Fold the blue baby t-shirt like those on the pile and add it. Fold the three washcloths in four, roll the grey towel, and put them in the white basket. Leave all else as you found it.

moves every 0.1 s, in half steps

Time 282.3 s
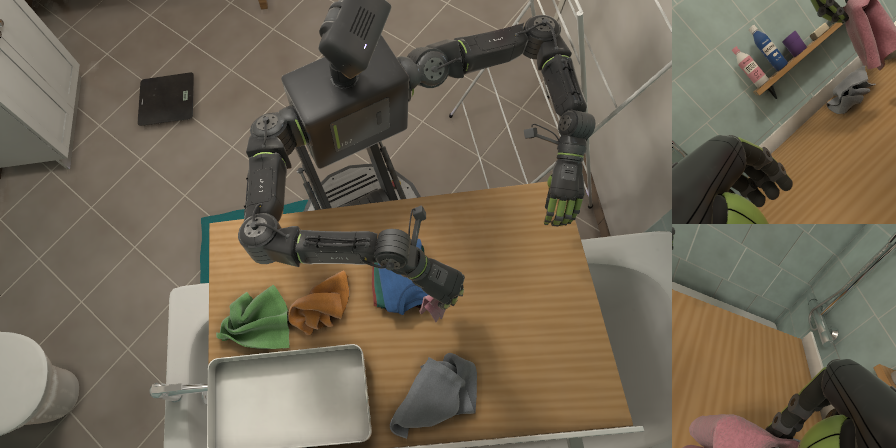C567 R524792323507600496591492460004t513533624i521550626m508552626r487548622l472549609e425761347 L596813377490590457519544588045t515483624i521423625m504423625r488423622l473421610e599787492

R432494457499520497500e446494503
R434494458499520497500
R433496459499520497500
R431496458497520496500
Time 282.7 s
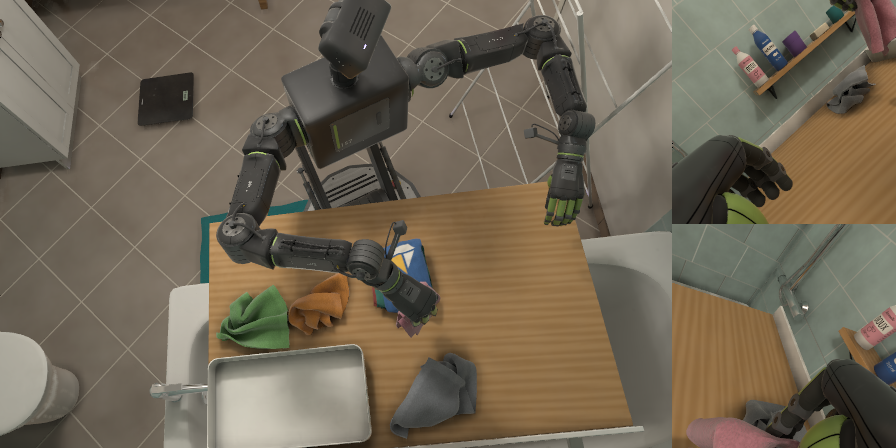C567 R509791313508599494584490446003t512533624i521550626m508552626r487549622l472549609e413761348 L596813377490590457519544588045t515483624i521423625m504423625r488423622l473421610e599787492

R430496458497522496500
R429496459499522497500e451500510
R427498458498520499500
R426498460496520498500
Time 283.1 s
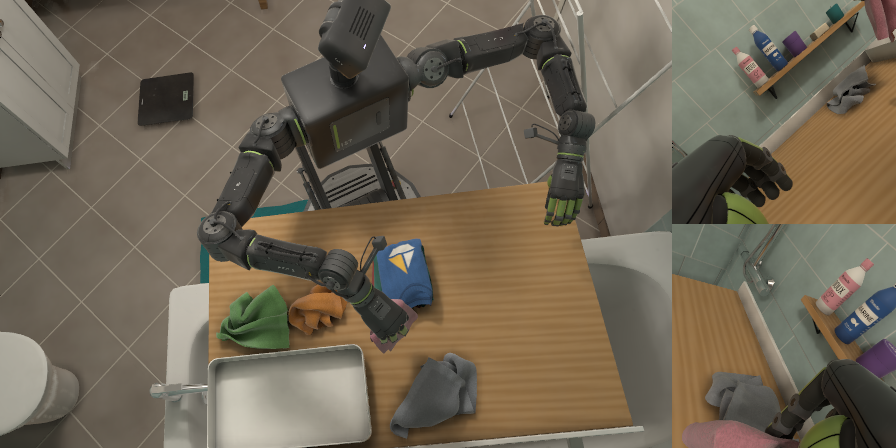C567 R494791303509599491574487434003t511533624i521550625m508553627r487549623l472549609e402761350 L596813377490590457519544588045t515483624i521423625m504423625r488423622l473421610e599787492

R423502461498522499500
R422500460498524499500
R420500459496522498500e457504516
R420502459496522498500
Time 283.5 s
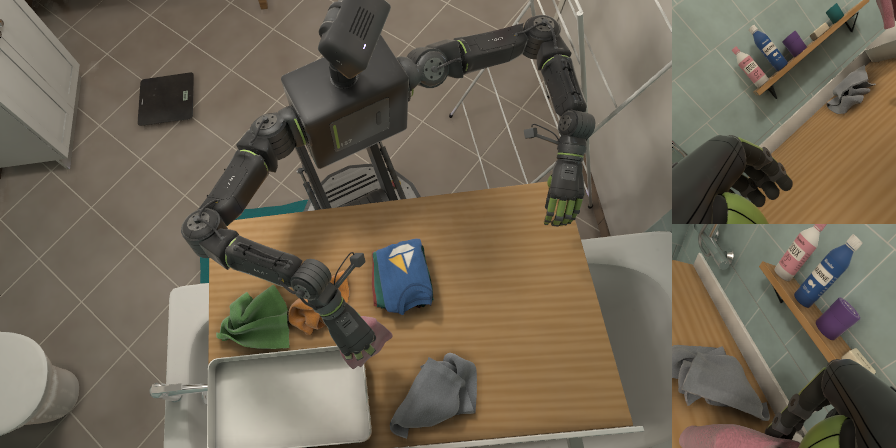C567 R477791294509599488561485422003t511533624i521549625m508553627r486549623l472549609e392763353 L596813377490590457519544588045t515483624i521423625m504423625r488423622l473421610e599787492

R421500462498522499500
R421502462498522499500
R422502460496522498500
R422502460496524498500
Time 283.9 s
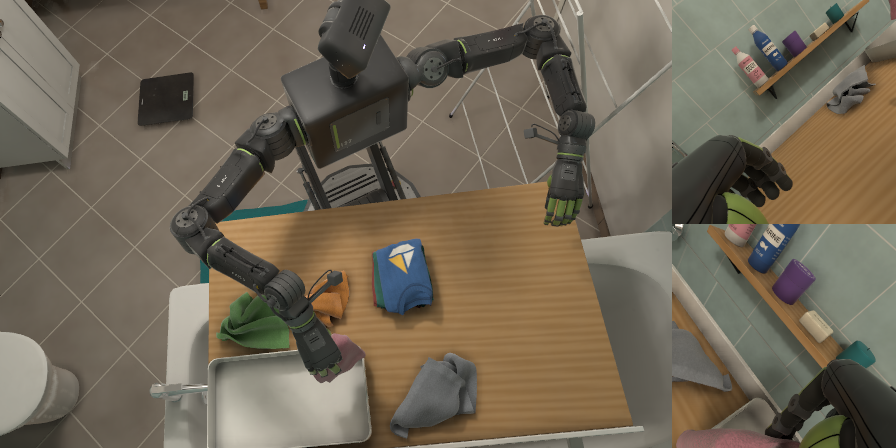C567 R460792285508599485547483413003t510533623i521549625m508553627r486550623l472549609e384766356 L596813377490590457519544588045t515483624i521423625m504423625r488423622l473421610e599787492

R422500460496524498500e473502517
R422500460496522498500t510539481
R422500460498522499500
R429500464498520499500
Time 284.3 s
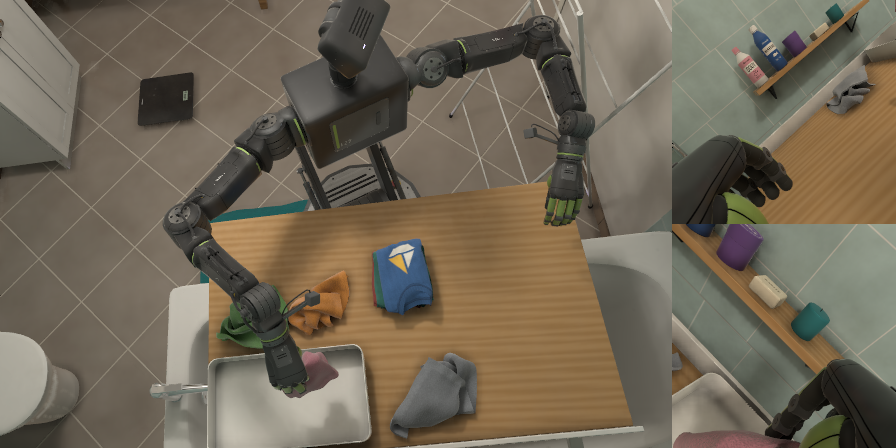C567 R443793276506598482531481407003t509533623i521549625m508553627r486550623l472549609e379767359 L596813377490590457519544588045t515483624i521423625m504423625r488423622l473421610e599787492

R455500478498512499500m497485492
hold
hold
hold
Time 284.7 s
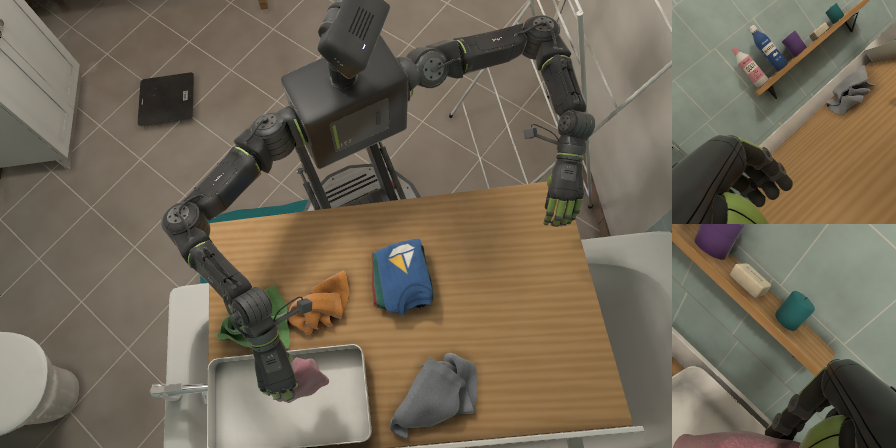C567 R439793273506598481528480406003t509534623i521549625m507553627r486550623l472549609e378768360 L596813377490590457519544588045t515483624i521423625m504423625r488423622l473421610e599787492

hold
hold
hold
R501498503
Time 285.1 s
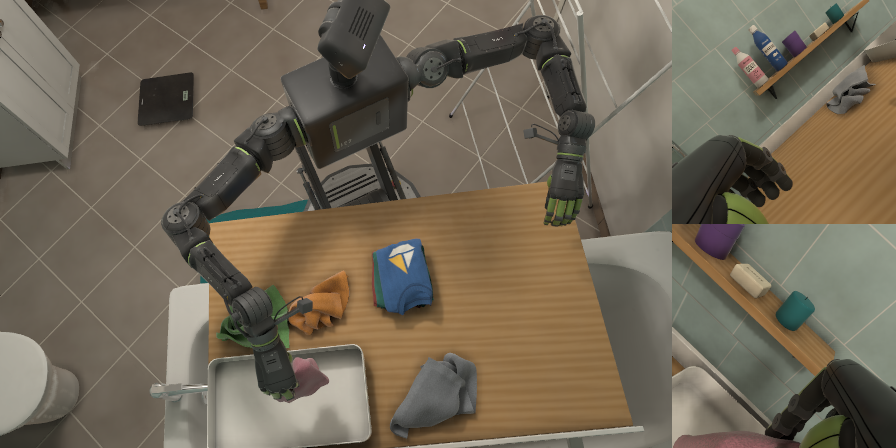C567 R439793274506598481528480406003t509534623i521549625m507553627r486550623l472549609e378768360 L596813377490590457519544588045t515483624i521423625m504423625r488423622l473421610e599787492

hold
hold
hold
hold
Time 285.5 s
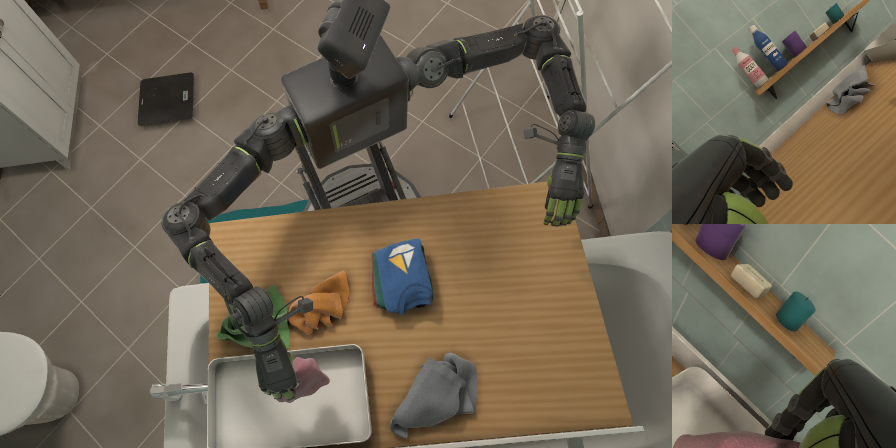C567 R439793274506598481528480406003t509534623i521549625m507553627r486550623l472549609e378768360 L596813377490590457519544588045t515483624i521423625m504423625r488423622l473421610e599787492

hold
hold
hold
hold
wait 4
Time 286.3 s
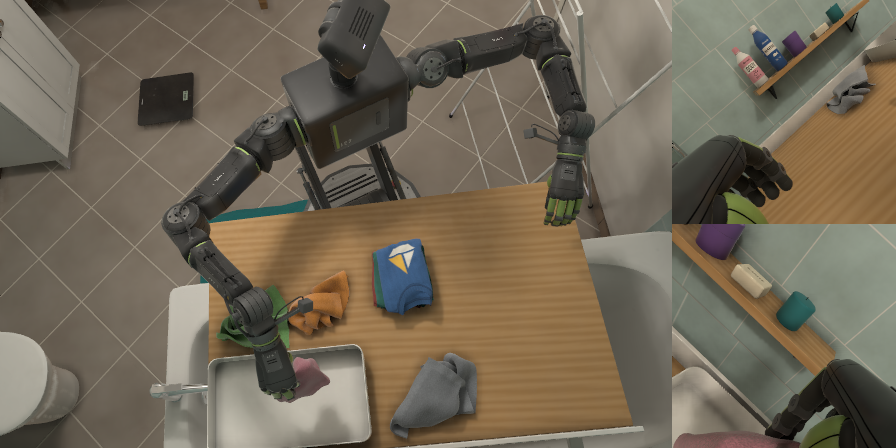C567 R439793274506598481528480406003t509534623i521549625m507553627r486550623l472549609e378768360 L596813377490590457519544588045t515483624i521423625m504423625r488423622l473421610e599787492

R478500490498504499500
R458502477496508498500
R450504471496508498500
R450506471496508500500
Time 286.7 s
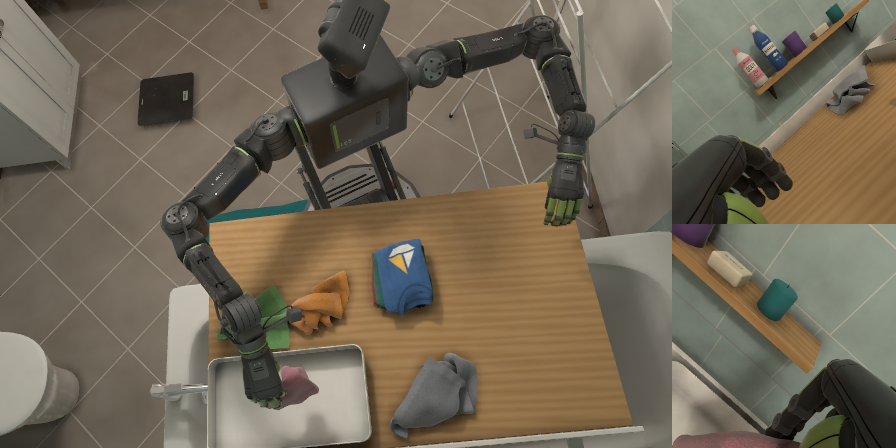C567 R431794268506598479523478405003t509534623i521549625m507553627r486550623l472549609e377769361 L596813377490590457519544588045t515483624i521423625m504423625r488423622l473421610e599787492

R452506472496508500500
R452504472496508500500e496500503
R452504472496508500500e500496500
R452504472496508498500
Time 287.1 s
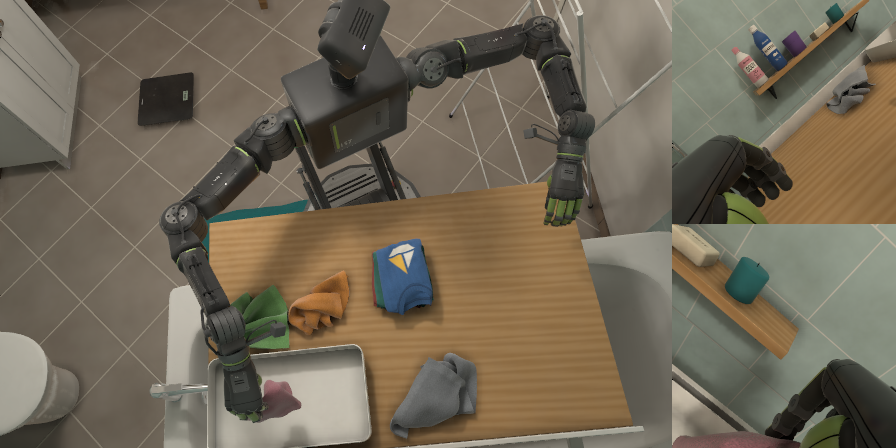C567 R420796261504597476517476405002t508534623i521549625m507553627r486550623l472549609e376770361 L596813377490590458519544588045t515483624i521423625m504423625r488423622l473421610e599787492

R453506473496508498500
R456508472496508500500r502492496
R460514474496508500500
R462518473496506500500
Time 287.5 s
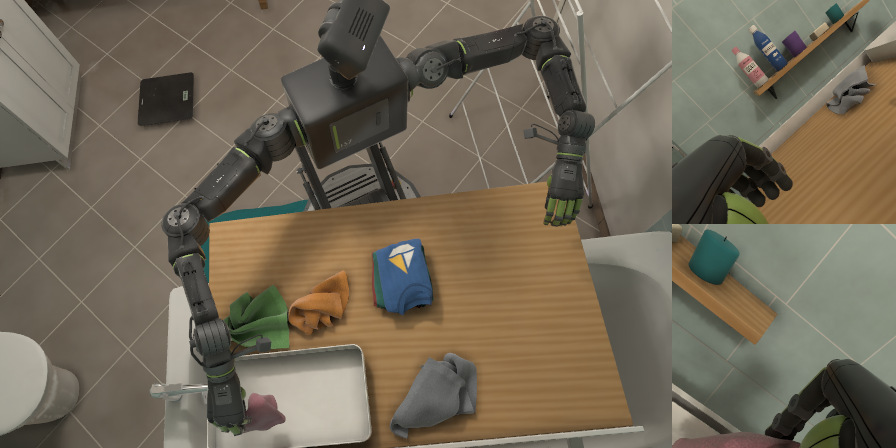C567 R411799255504596473512473404002t508534623i521548625m507554627r486548622l472549609e376771360 L596813377490590457519544588045t515483624i521423625m504423625r488423622l473421610e599787492

R464520474496504500500
R466524475497504501500r502494497
R469526477497504501500
R476526478496504498500
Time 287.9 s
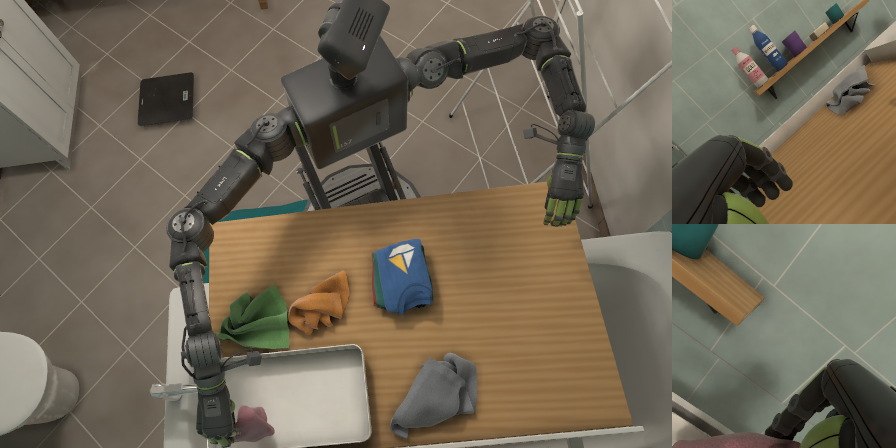C567 R404805249503596471509471405002t508534623i521548625m507554627r487548622l472549609e378774359 L596813377490590457519544588045t515483624i521423625m504423625r488423622l473421610e599787492

R480530482
R488534489497502501500
R494536494
R497534496496500500500
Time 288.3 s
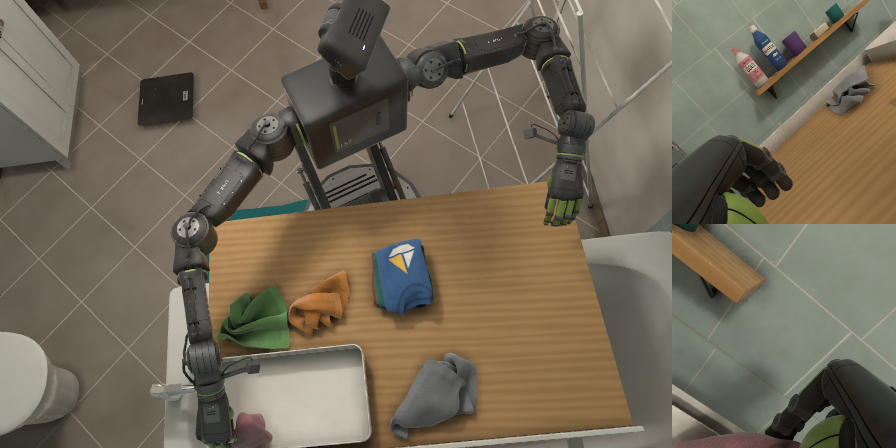C567 R402812246502595470508470405002t508534623i521548625m507554627r487548622l472549609e380777357 L596813377490590458519544588045t515483624i521423625m504423625r488423622l473421610e599787492

R498520499
hold
hold
hold
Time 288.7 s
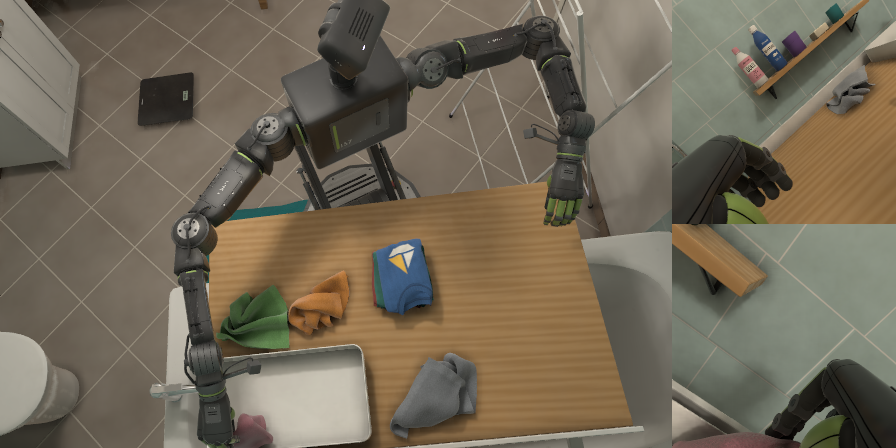C567 R401815246503595468508468406002t508534623i521548625m507554627r487548622l472549609e379778358 L596813377490590457519544588045t515483624i521423625m504423625r488423622l473421610e599787492

hold
hold
hold
hold
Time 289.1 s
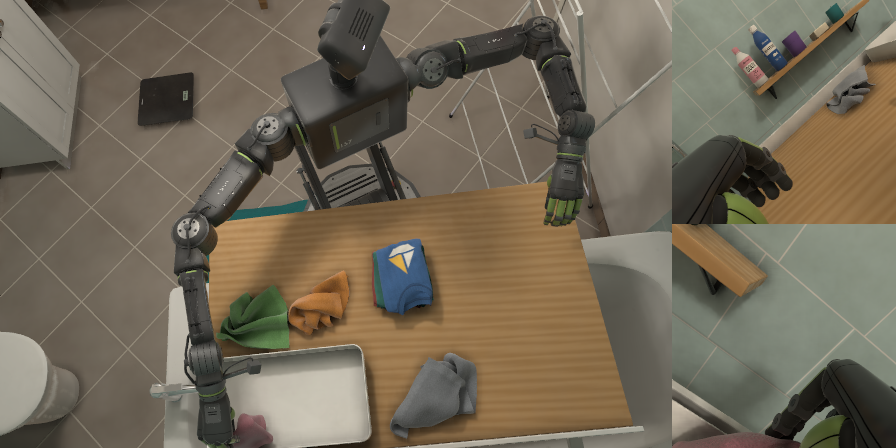C567 R401815246503595468508468405002t508534623i521548625m507554627r487548622l472549609e379778358 L596813377490590457519544588045t515483624i521423625m504423625r488423622l473421610e599787492

hold
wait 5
R499508502493502501500
R499518502485502499500e483504511
R497522501483500498500
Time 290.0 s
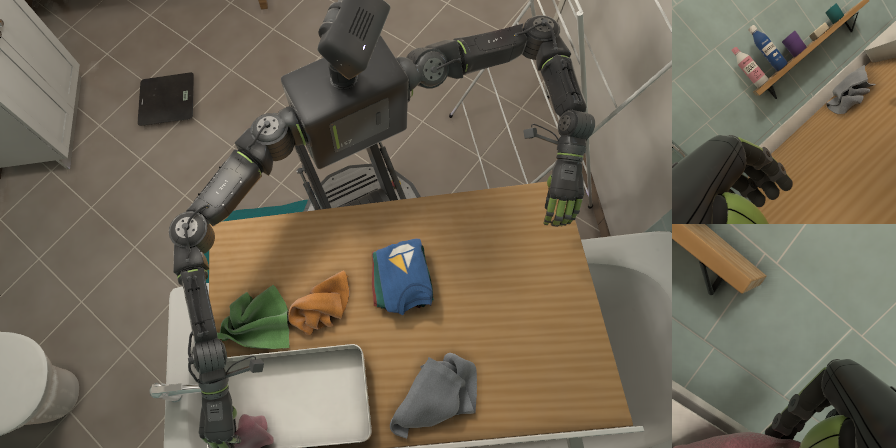C567 R401818245503592462507462408002t508534623i521549625m507554627r487548622l472549609e378779359 L596813377490590457519544588045t515483624i521423625m504423625r488423622l473421610e599787492

R498520504483500498500m499484491
R497516514485500499500
R498508524485500499500m501483491
R498504529487500500500t511539481m505484492
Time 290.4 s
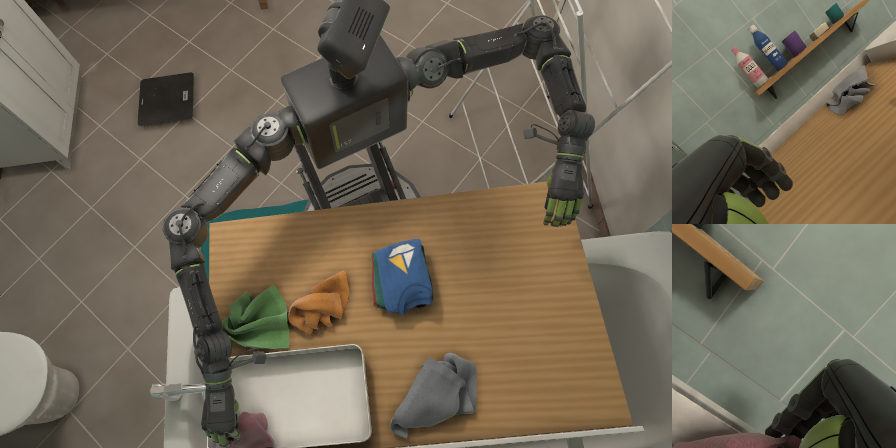C567 R401821248504587452507452413002t508534623i521549625m501553627r487546621l472549609e372782363 L596813377490590458519544588045t515483624i521423625m504423625r488423622l473421610e599787492

R498504529488500498500
R499506531488500498500
R497508535489500499500
R496508537491500500500
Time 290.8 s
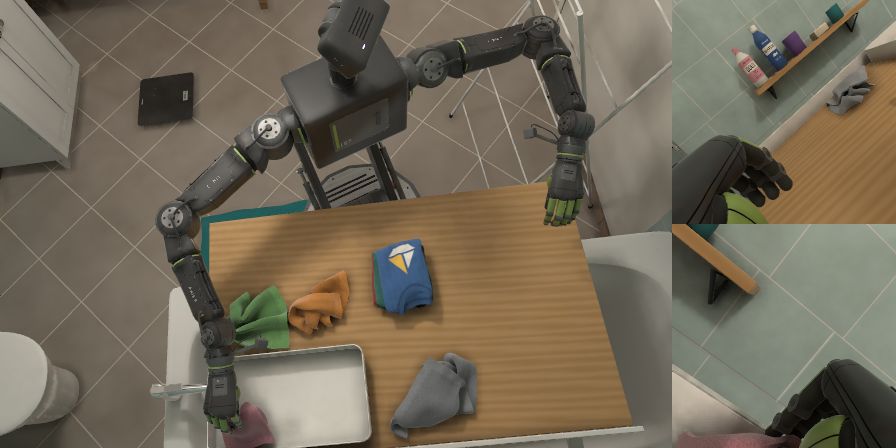C567 R401823255504583445507444417002t508535623i521549625m500553627r487546621l472549609e366785369 L596813377490590458519544588045t515483624i521423625m504423625r488423622l473421610e599787492

R497506535491500500500
R499502522
hold
hold
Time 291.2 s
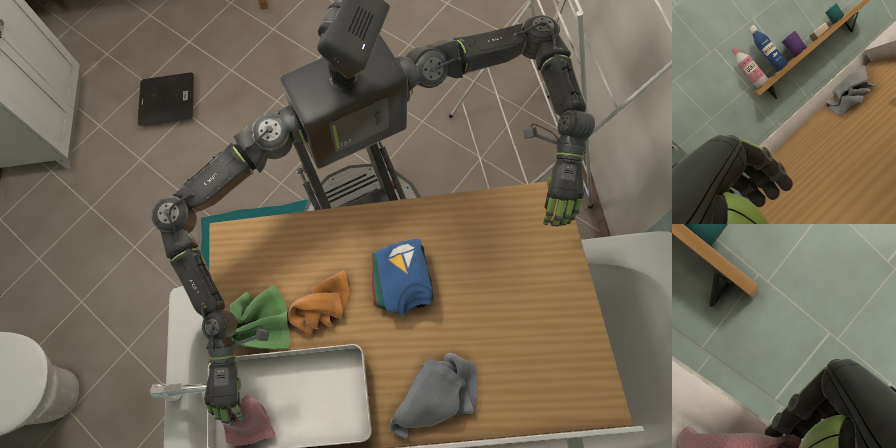C567 R400823258505581442506442419002t508535623i521549625m500554628r487546621l472549609e362785373 L596813377490590457519544588045t515483624i521423625m504423625r488423622l473421610e599787492

hold
hold
hold
R498508517
R496518532
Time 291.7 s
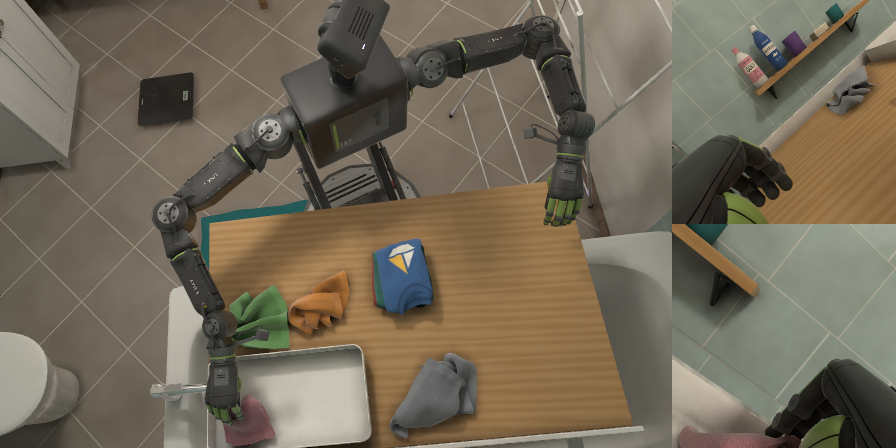C567 R401825259505582442506442419002t508535623i521549625m500554628r487546621l472549609e362786374 L596813377490590458519544588045t515483624i521423625m504423625r488423622l473421610e599787492

R495522538
R498522538
R497522530
R498522524503498499500
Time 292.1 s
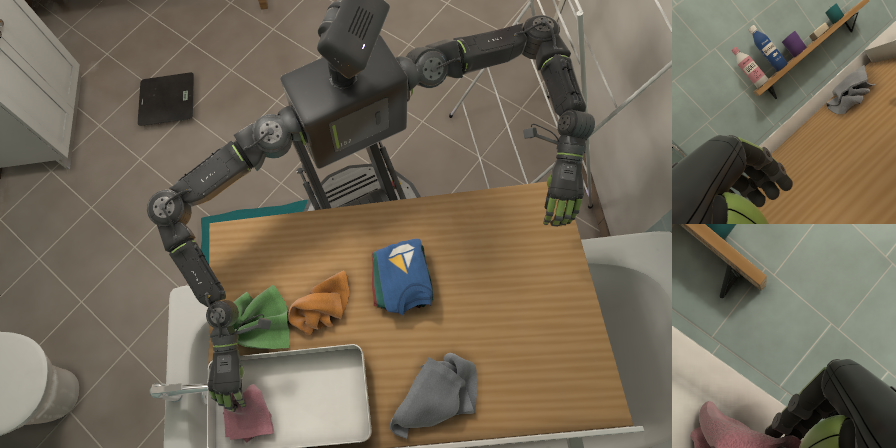C567 R400830267505581442506442419002t508535623i521549625m501554628r487546621l472549609e358786378 L596813377490590457519544588045t515483624i521423625m504423625r488423622l473421610e599787492

R498522520504498500500
R498522520
R498520520504500502500
R498520520504500500500
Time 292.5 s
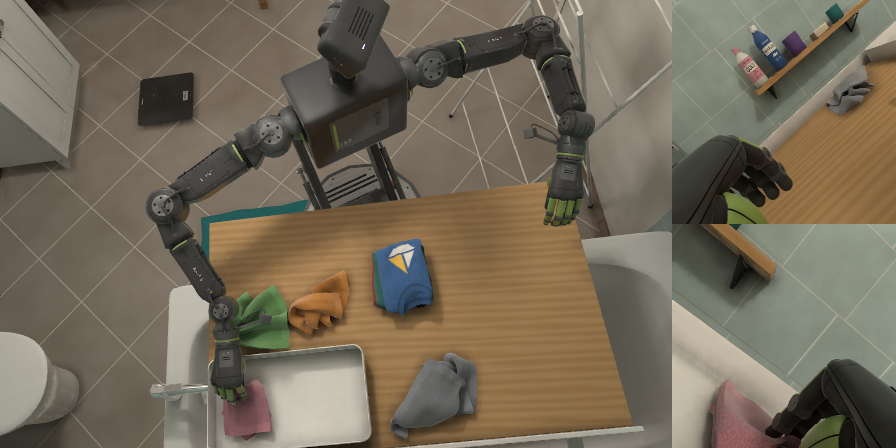C567 R399835271505583445507444417002t508535623i521549625m501554628r487546621l472549609e357785380 L596813377490590457519544588045t515483624i521423625m504423625r488423622l473421610e599787492

R500512513
hold
hold
hold
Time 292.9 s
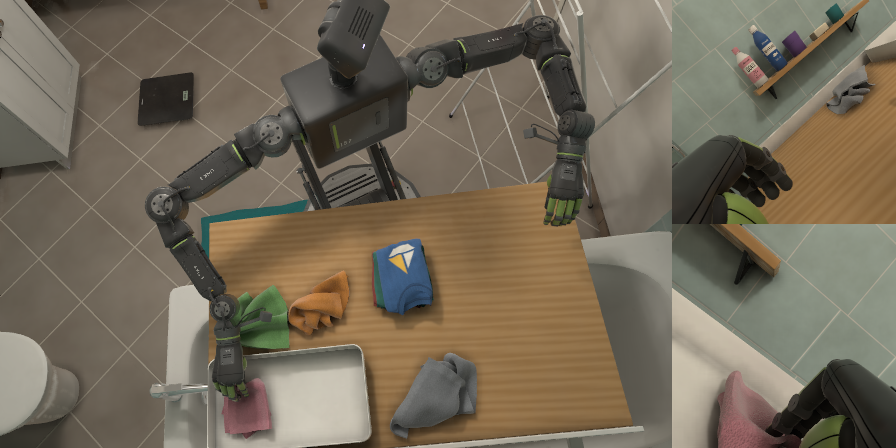C567 R399837273505584445507445417002t508535623i521549625m501554628r487546621l472549609e357785381 L596813377490590457519544588045t515483624i521423625m504423625r488423622l473421610e599787492

R500500504506502501500
R499500511512502502500
R498500512515500501500
R498500512515500501500
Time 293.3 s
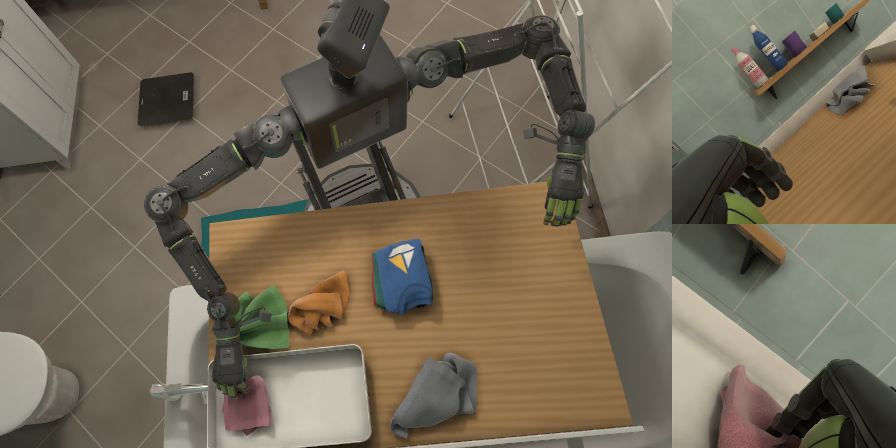C567 R399838275504588453507453412002t508534623i521549625m501553627r487545621l472549609e356785381 L596813377490590457519544588045t515483624i521423625m504423625r488423622l473421610e599787492

R499500511515500501500
R501502512516500500500
R499502511515500501500
R498502512517500502500
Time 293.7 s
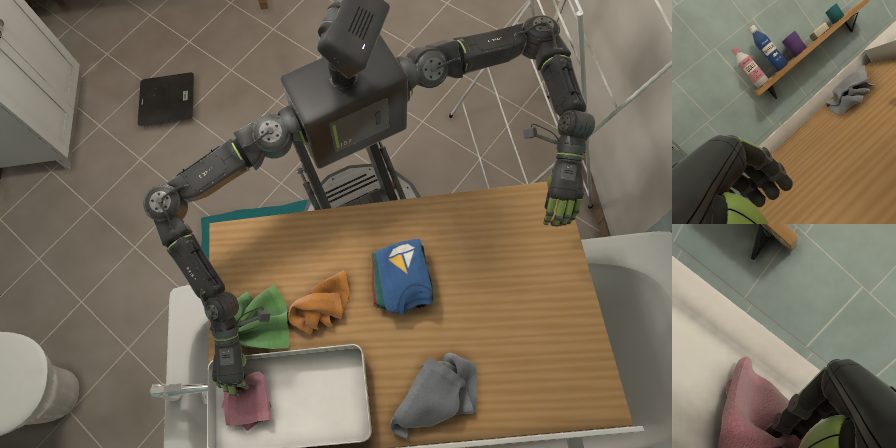C567 R399838277503593464508464407002t508534623i521549625m501553627r488545621l472549609e356784381 L596813377490590457519544588045t515483624i521423625m504423625r488423622l473421610e599787492

R499502511517500502500
R499502511515500501500
R499504511516500500500
R499502511515500501500
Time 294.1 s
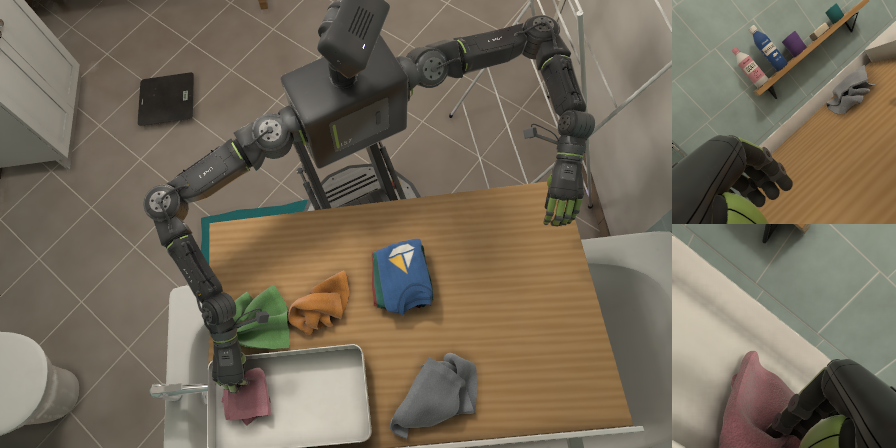C567 R399839280502597475508475403002t509534623i521549625m501553627r488545620l472549609e357784380 L596813377490590457519544588045t515483624i521423625m504423625r488423622l473421610e599787492

R501502507511500501500
hold
hold
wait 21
Rt510534486i498483492m504489494r500502500l499503500
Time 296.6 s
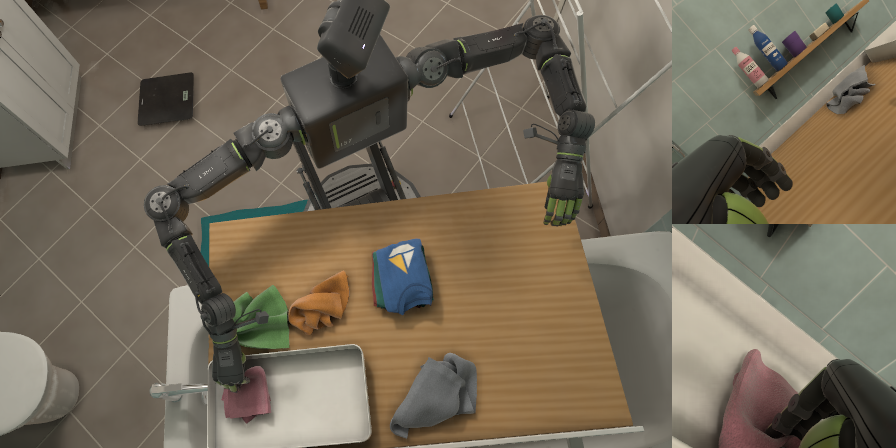C567 R399839281502598478508478403002t509534624i521549625m501553627r488544620l472549609e357784380 L596813377490590457519544588045t515483624i521423625m504423625r488423622l473421610e599787492

Rt508514495i499501498m503501497r499511501l498512501
Rt506494500i500516501m501514498r499520502l499518501
Rt506488501i500519501m501513499r499519501l501519500
Rt506486501i500519499m501515498r501512500l501511499
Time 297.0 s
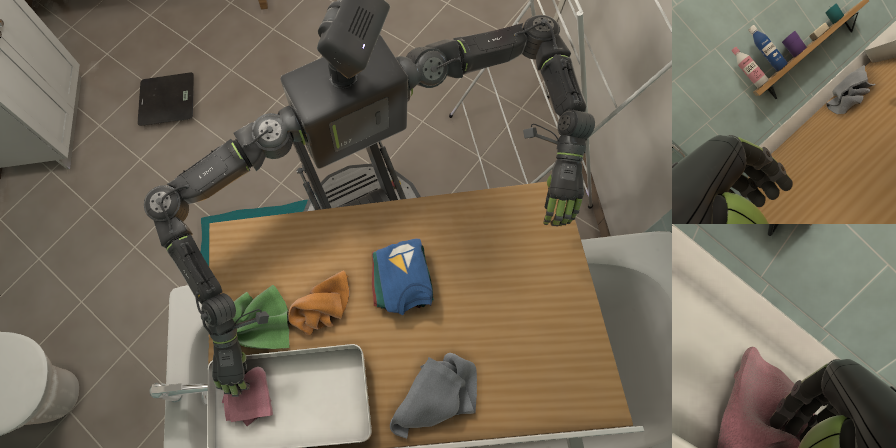C567 R399839281502598479508479403017t513530624i521562626m503564625r487562622l471566610e357784380 L596813377490590457519544588045t515483624i521423625m504423625r488423622l473421610e599787492

Ri500515499m501508500r501509500l501507499
Rt501497500i500510498
Rt500500501i500501500m500500501
Ri500496500m500499500
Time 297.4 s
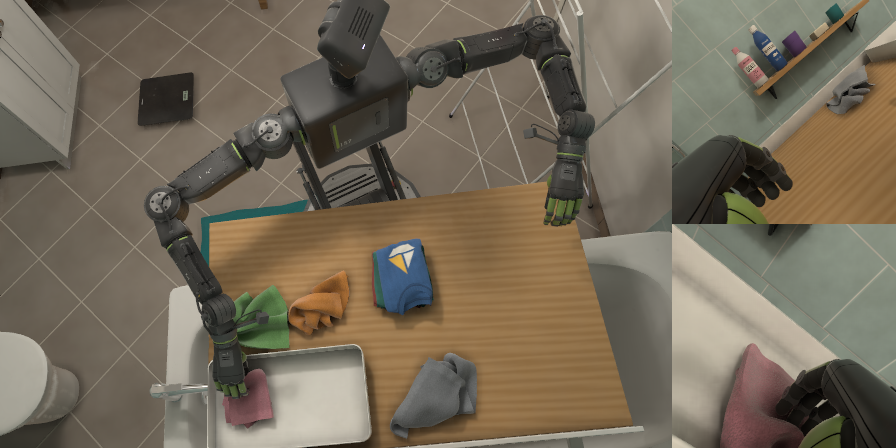C567 R399839281502598479508479403036t516522625i521575625m504571625r488571622l472573609e357784380 L596813377490590457519544588045t515483624i521423625m504423625r488423622l473421610e599787492

Rt499501500i500495501
R500496500
R500494500
R499492497i500499500
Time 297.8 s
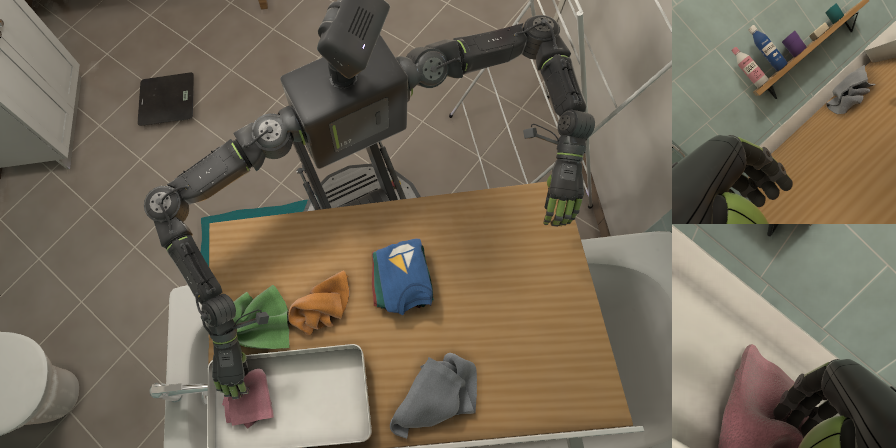C567 R399839280502598479508479403033t515523624i521571625m504571625r488571622l472573609e357784380 L596813377490590457519544588045t515483624i521423625m504423625r488423622l473421610e599787492

R499492497
R501492498
R501492498
R499492497
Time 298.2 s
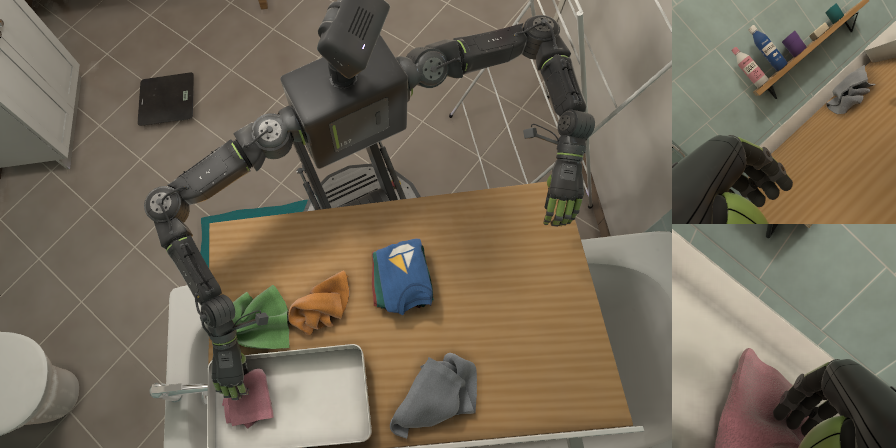C567 R399838280502598479508479403033t515523624i521571625m504571625r488571622l472573609e358784379 L596813377490590457519544588045t515483624i521423625m504423625r488423622l473421610e599787492

R499492497
R500492500
hold
hold
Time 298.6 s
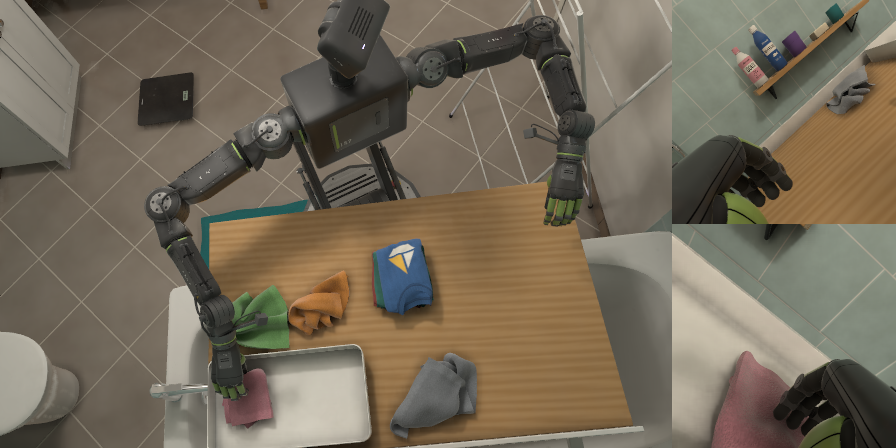C567 R399837279502598479508479403033t515523624i521571625m504571625r488571622l472573609e358784379 L596813377490590457519544588045t515483624i521423625m504423625r488423622l473421610e599787492

R500476500502500501500
R500454500506500501500
R501446503509500500500
R503446506511500501500
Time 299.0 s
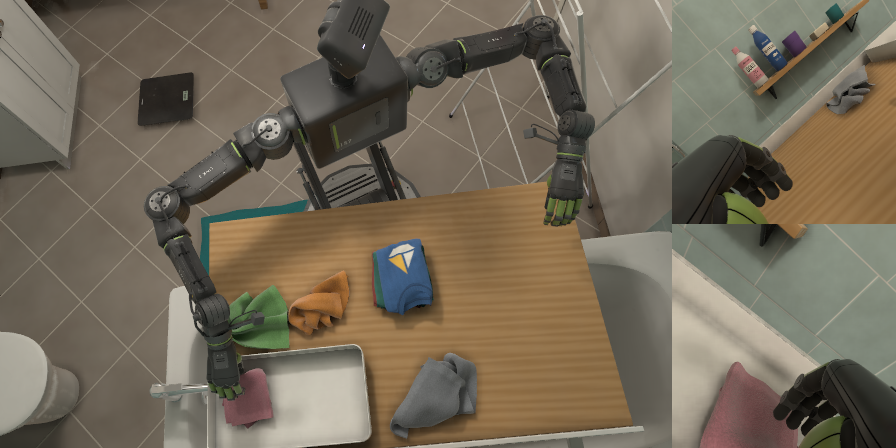C567 R399829279501598482508482402033t515523624i521571625m504571625r488571622l472573609e358783378 L596813377490590457519544588045t515483624i521423625m504423625r488423622l473421610e599787492

R508446511518500501500
R511444513522500501500e517484477 Le501500498
R513442518526498503500
R515444519524498502500
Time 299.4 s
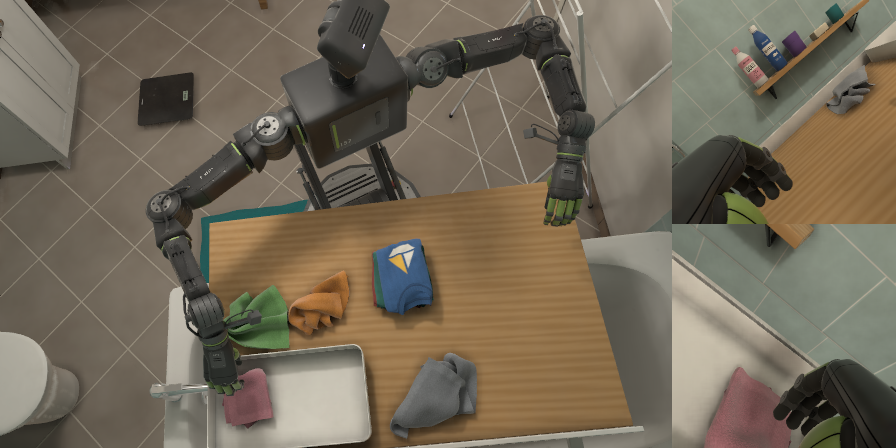C567 R401816283500600501509501400033t515523624i521571625m504571625r488571622l472573609e361780374 L596813377490590457519544588045t515483624i521423625m504423625r488423622l473421610e599787492

R510466515515500501500
hold
hold
R497498501
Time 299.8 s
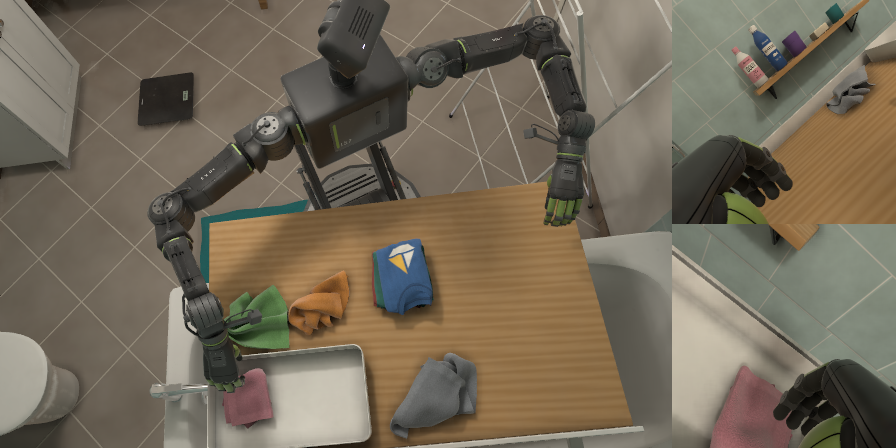C567 R402813284500600505508505400033t515523624i521571625m504571625r488571622l472573609e363779372 L596813377490590457519544588045t515483624i521423625m504423625r488423622l473421610e599787492

R498500499t500495500i500505500m500505500r500505500l500505500
R494518494496500500500
R488536489494500499500
R483542486491500500500i500501500m500501500
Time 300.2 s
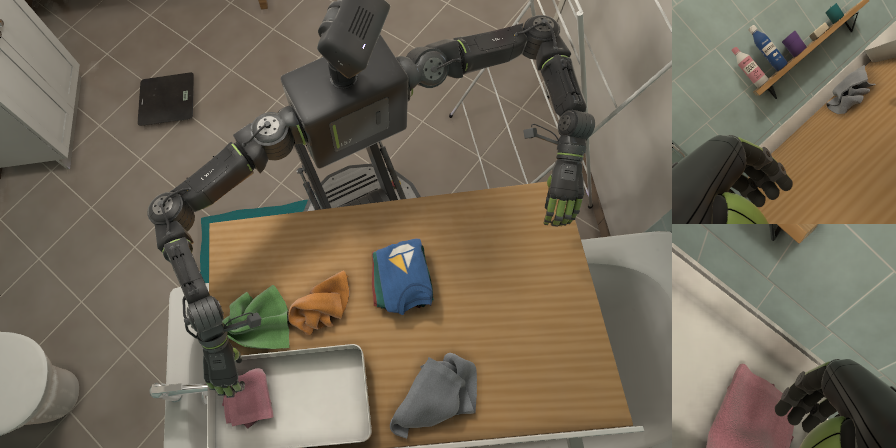C567 R400819282500600502508502400042t515519624i521575625m504576625r488576622l472578609e363780373 L596813377490590457519544588045t515483624i521423625m504423625r488423622l473421610e599787492

R483542486491500500500
R484544487491500500500
R484542487491500500500
R490536493494500499500
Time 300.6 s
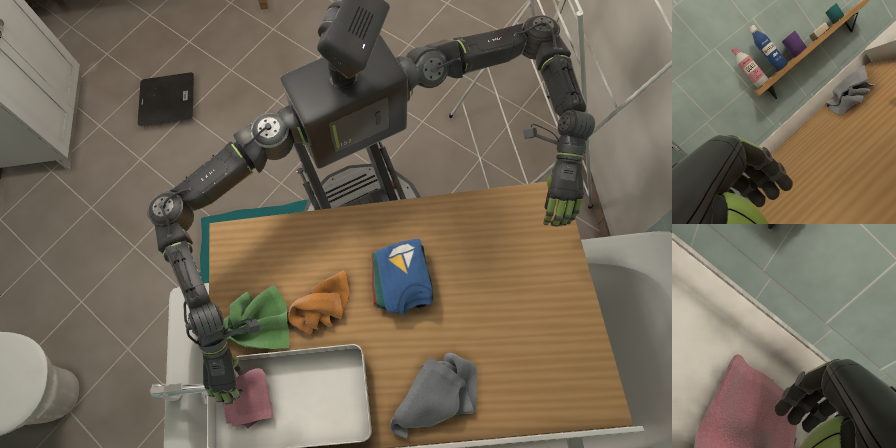C567 R397828279500600496509496400042t515518624i521575625m504576625r488576622l472578609e361782374 L596813377490590457519544588045t515483624i521423625m504423625r488423622l473421610e599787492

R496532498
R499530502
R501528503
R501528503
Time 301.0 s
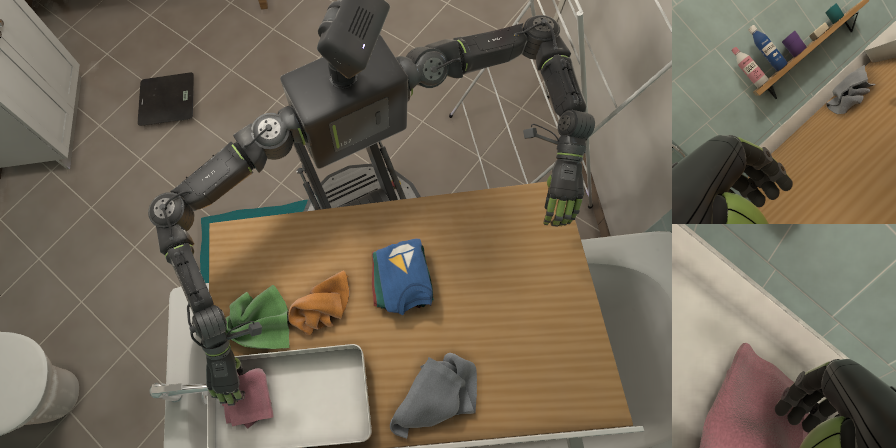C567 R397836279500600495509495400042t515518624i521575625m504576625r488576622l472578609e361783374 L596813377490590457519544588045t515483624i521423625m504423625r488423622l473421610e599787492

R502526501
R500516500
hold
hold
hold
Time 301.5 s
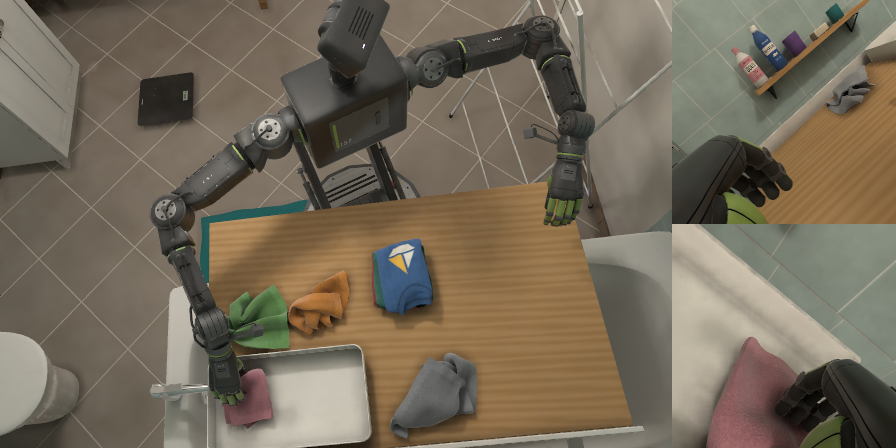C567 R397839279500600495508495400042t515518624i521575625m504576625r488576622l472578609e362784374 L596813377490590457519544588045t515483624i521423625m504423625r488423622l473421610e599787492

R499504502t500505500i500495500m500495500r500494500l500495500
R499508502
R501506503t500505500i500495500m500495500r500494500l500495500
Rt500504500i500495500m500495500r500494500l500495500
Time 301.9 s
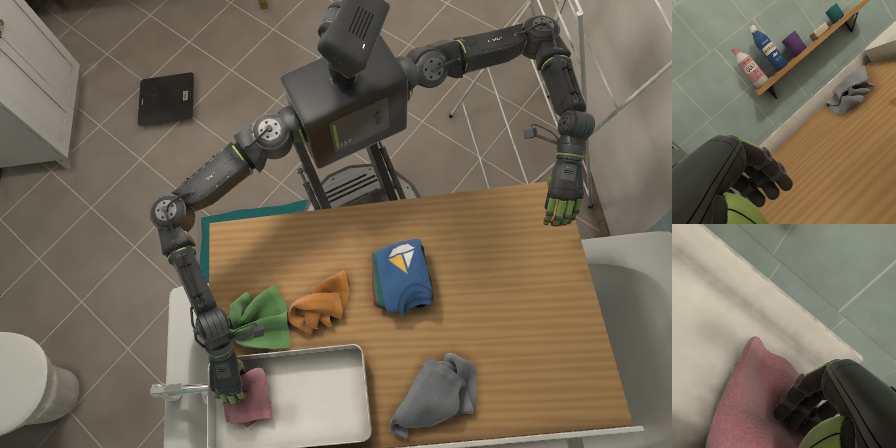C567 R397840279500600495508495400032t515523624i521571625m504570625r488570622l472572609e362784374 L596813377490590457519544588045t515483624i521423625m504423625r488423622l473421610e599787492

Rt500504500i500495500m500495500r500494500l500495500
Rt500504500i500495500m500495500r500494500l500495500
Rt500504500i500495500m500495500r500494500l501495500
Rt500504500i500494500m500495500r500494500l501494500
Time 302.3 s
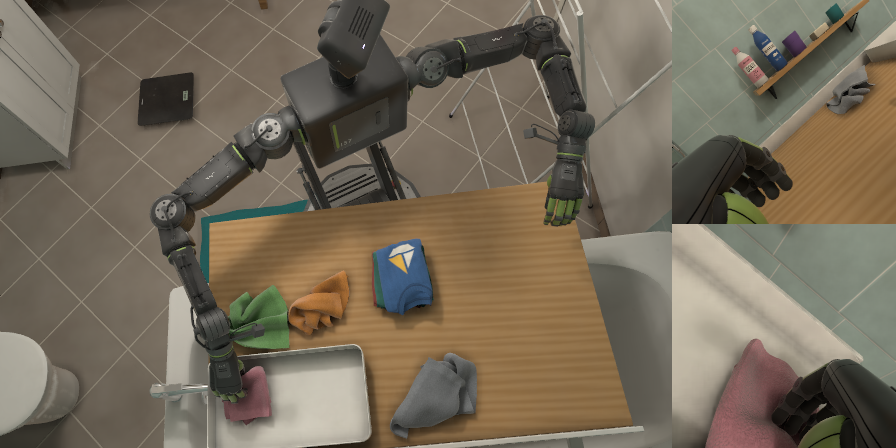C567 R397840279500600495509495400023t515527624i521566626m504564625r488562622l472566609e362784374 L596813377490590457519544588045t515483624i521423625m504423625r488423622l473421610e599787492

Rt500505500i500494500m500495500r500494499l500495500
Rt500505500i500494500m500495500r500494499l500495500
Rt500505500i500493500m500495500r500494500l500495500
Rt500506500i500492499m500494500l500495500
